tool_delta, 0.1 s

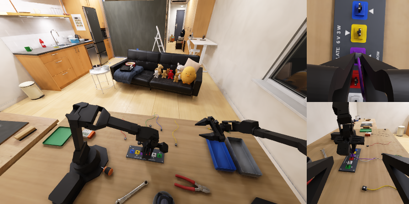R 259 486 356, -99 15 -2, -2 -2 100, 66. L -63 647 312, -35 94 5, 15 0 99, 7. Camera 681, 0 62 78, 100 0 0

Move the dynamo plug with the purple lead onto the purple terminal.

R500500500500500500500 L500500501500500500495
